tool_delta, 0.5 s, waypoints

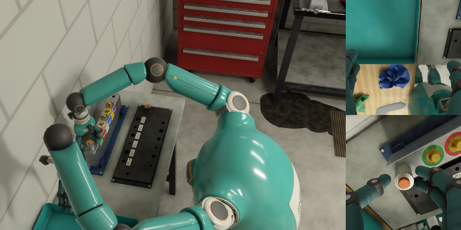R -335 1173 907, 2 100 0, 60 -2 80, 35, tips 0 -27 145, 12 25 146, -12 25 147. L -292 971 589, 0 100 0, 24 0 97, 126, tips 0 75 145, 12 -74 147, -12 -74 147. Base. Camera 1305, 0 74 67, 100 1 0

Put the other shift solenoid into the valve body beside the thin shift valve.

R502553438499500429501i500501501m500501500 L500500500 B500500500
